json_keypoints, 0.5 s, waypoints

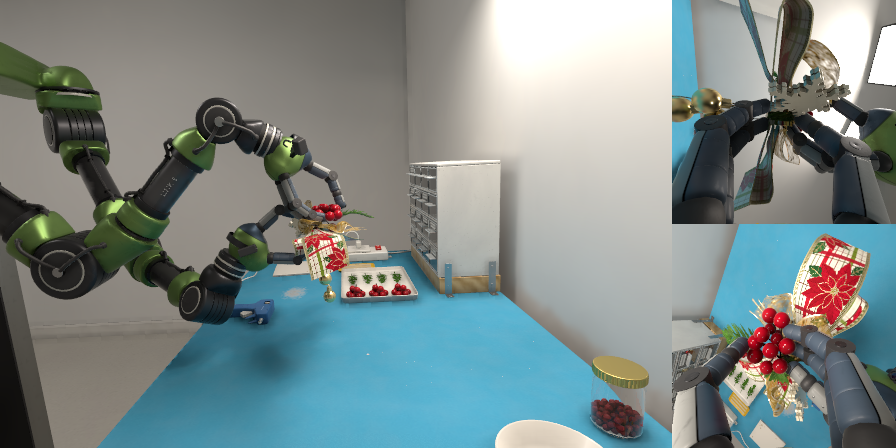R 762 -130 273, 47 -5 -88, -73 -59 -36, 40, tips 0 -47 145, 12 8 146, -12 11 147. L 739 -113 245, 95 16 25, -26 6 96, 25, tips 0 20 144, 12 -22 146, -12 -22 146. Camera 808 -790 364, -3 99 -17, 100 2 -6
{"right": {"points": [705.5, -124.4, 378.7, 784.1, -112.5, 283.9, 740.8, -147.5, 262.4], "thumb": [0.0, -47.2, 145.1], "index": [11.5, 7.8, 146.0], "middle": [-11.5, 11.2, 147.4]}, "left": {"points": [624.1, -132.3, 214.7, 732.7, -111.3, 266.4, 744.6, -114.1, 222.8], "thumb": [0.0, 20.3, 144.1], "index": [11.5, -22.0, 146.2], "middle": [-11.5, -22.1, 146.3]}}

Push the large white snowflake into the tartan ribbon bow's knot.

{"right": {"points": [706.1, -122.5, 378.4, 778.6, -116.3, 280.4, 746.2, -142.9, 265.0], "thumb": [0.0, -33.4, 144.3], "index": [11.5, 1.9, 143.4], "middle": [-11.5, -0.5, 142.6]}, "left": {"points": [622.1, -133.0, 214.6, 729.5, -111.6, 270.5, 743.7, -115.0, 218.6], "thumb": [0.0, 27.6, 145.1], "index": [11.5, -26.4, 146.5], "middle": [-11.5, -26.4, 146.6]}}
